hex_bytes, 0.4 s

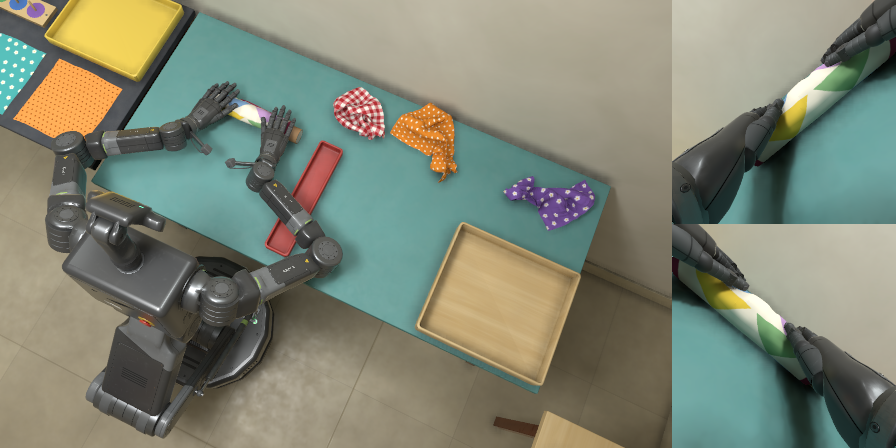R -185 1635 759, 10 89 44, 21 -45 87, 28, tips 55 105 73, 27 143 97, 4 154 102, -17 145 98, -40 123 85. L -358 1633 844, 26 90 35, -53 44 -73, 28, tips 55 -105 73, 26 -142 99, 4 -153 102, -17 -145 97, -40 -123 85. Base. Camera 1626, 1 96 28, 100 -1 0

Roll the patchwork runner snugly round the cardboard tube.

7E3899837800800800ACD80B7F38028008008008008008008008008008008008007EB783836800800800B197FD80A80E80480F80F800800800800800800800800800800800800
